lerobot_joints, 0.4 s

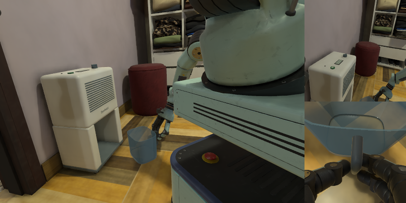R joints -24 109 -53 56 79 69 -65, 644 50 86, -2 55 -84, 100 4 0, 7, tips 0 -18 177, 15 8 178, -15 14 178. L joints 82 6 0 126 30 115 -92, 356 498 712, 88 -48 -7, -46 -87 16, 152, tips 0 92 177, 15 -91 178, -15 -91 178. Torso joints 75. Camera -120 468 579, 84 -44 -30, -48 -87 -7
{"right_j1.pos": -23.9, "right_j2.pos": 109.2, "right_j3.pos": -53.2, "right_j4.pos": 55.9, "right_j5.pos": 79.0, "right_j6.pos": 69.1, "right_j7.pos": -65.1, "right_grip.pos": 4, "right_thumb_x.pos": 0.0, "right_thumb_y.pos": -18.2, "right_thumb_z.pos": 176.7, "right_index_x.pos": 15.2, "right_index_y.pos": 8.4, "right_index_z.pos": 178.1, "right_middle_x.pos": -15.2, "right_middle_y.pos": 13.5, "right_middle_z.pos": 177.9, "left_j1.pos": 82.2, "left_j2.pos": 5.9, "left_j3.pos": 0.4, "left_j4.pos": 126.4, "left_j5.pos": 30.3, "left_j6.pos": 114.7, "left_j7.pos": -92.0, "left_grip.pos": 100, "left_thumb_x.pos": 0.0, "left_thumb_y.pos": 92.1, "left_thumb_z.pos": 176.5, "left_index_x.pos": 15.2, "left_index_y.pos": -90.6, "left_index_z.pos": 178.0, "left_middle_x.pos": -15.2, "left_middle_y.pos": -90.6, "left_middle_z.pos": 178.0, "t1.pos": 74.8}

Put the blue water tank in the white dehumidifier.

{"right_j1.pos": -23.9, "right_j2.pos": 109.3, "right_j3.pos": -53.2, "right_j4.pos": 55.8, "right_j5.pos": 78.9, "right_j6.pos": 69.1, "right_j7.pos": -65.1, "right_grip.pos": 0, "right_thumb_x.pos": 0.0, "right_thumb_y.pos": -3.2, "right_thumb_z.pos": 170.2, "right_index_x.pos": 15.2, "right_index_y.pos": 0.0, "right_index_z.pos": 173.7, "right_middle_x.pos": -15.2, "right_middle_y.pos": -1.4, "right_middle_z.pos": 173.1, "left_j1.pos": 82.2, "left_j2.pos": 5.9, "left_j3.pos": 0.4, "left_j4.pos": 126.4, "left_j5.pos": 30.3, "left_j6.pos": 114.7, "left_j7.pos": -92.0, "left_grip.pos": 100, "left_thumb_x.pos": 0.0, "left_thumb_y.pos": 92.1, "left_thumb_z.pos": 176.5, "left_index_x.pos": 15.2, "left_index_y.pos": -90.7, "left_index_z.pos": 178.0, "left_middle_x.pos": -15.2, "left_middle_y.pos": -90.7, "left_middle_z.pos": 178.0, "t1.pos": 74.8}
